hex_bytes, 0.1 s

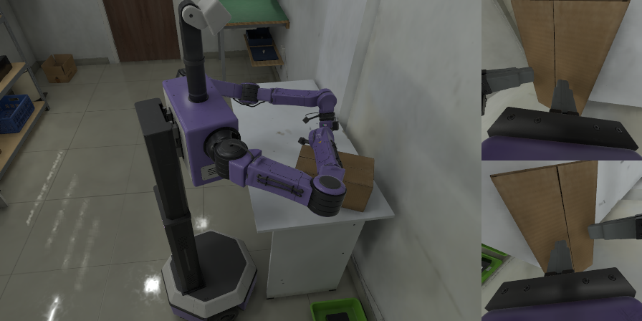R 347 895 963, 31 87 38, 29 -47 83, 0. L 373 895 1042, 11 85 -51, 42 43 80, 0. Base. Camera 1102, -1 68 73, 100 1 0

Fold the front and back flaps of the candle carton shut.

800800800800800800FF3800800800800800800FFF800800800
